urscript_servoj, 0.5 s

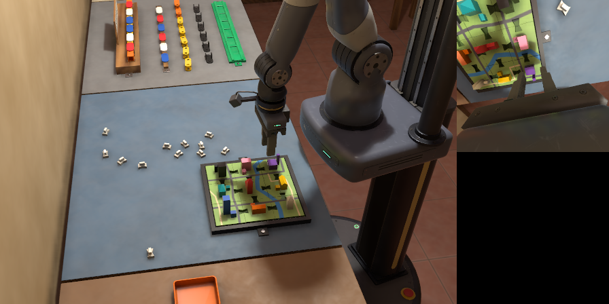R joints 0 28 131 1 20 7, 295 2 930, 0 0 -100, -14 -99 0, 33. Torso joints 589. Base. Camera 753 916 1768, -27 -71 -64, -93 36 -1
servoj([-0.0008, 0.4944, 2.2937, 0.0114, 0.3494, 0.1272])
rq_move(179)
set_torso([0.589])
set_base([0.000, 0.000, 0.0000])

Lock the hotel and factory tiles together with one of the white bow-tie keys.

servoj([0.2835, 0.6129, 2.0530, 0.0086, 0.4741, -0.7228])
rq_move(218)
set_base([0.000, 0.000, 0.0004])
